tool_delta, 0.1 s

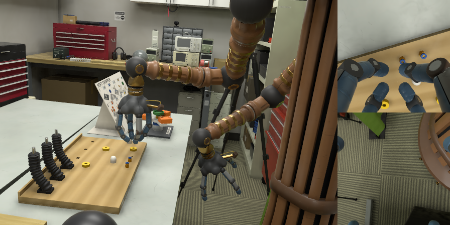R 289 691 1278, 42 85 30, -66 52 -54, 195, tips 0 -110 179, 109 0 179, 0 109 179, -109 0 179. L -110 448 1144, 0 100 1, 39 1 -92, 30, tips 0 25 179, 25 0 179, 0 -25 179, -25 0 178. Base. Camera 1311, 2 28 96, 100 -7 0

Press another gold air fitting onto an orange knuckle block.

R500500500500500500500i500500500m500500500r500500500 L473539516499499485500t500501500i500500500m500500500r500500500 B500500500
